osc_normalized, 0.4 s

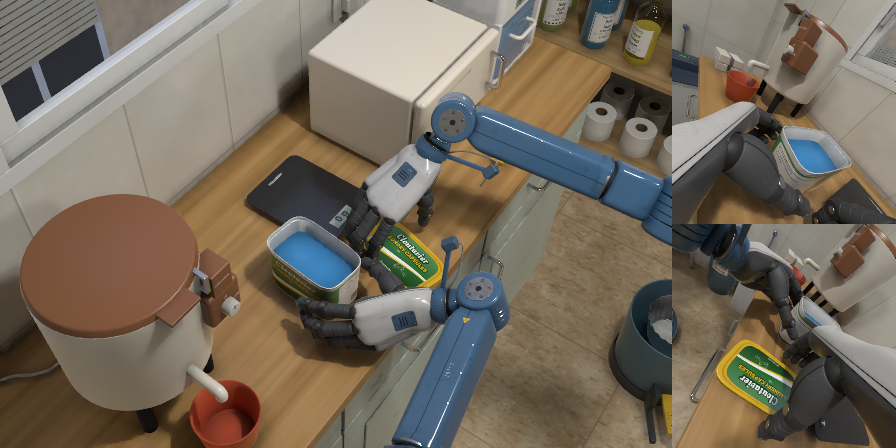R 756 -356 918, 7 -2 -100, 26 97 0, 126, tips 21 -7 176, 30 140 178, 5 140 178, -18 141 173, -39 139 150. L 766 -175 950, 89 -20 -41, -22 -98 0, 128, tips 21 8 177, 30 -141 178, 5 -141 178, -18 -141 173, -39 -141 149. Camera 250 523 2173, 38 -51 -77, -80 -59 0

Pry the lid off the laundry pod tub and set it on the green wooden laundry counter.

[-0.008, -0.002, 0.563, 0.000, 0.000, 0.000, -0.86, 0.000, 0.000, 0.000, 0.000, 0.000, 0.000, 0.000, 0.000, 0.000, 0.000, 0.000, 0.000, -0.003, 0.011, -0.003, -0.426, 0.087, 0.143, 0.000, 0.000, 0.000, -0.88, 0.000, 0.000, 0.000, 0.000, 0.000, 0.000, 0.000, 0.000, 0.000, 0.000, 0.000, 0.000, 0.000, -0.006, -0.004]
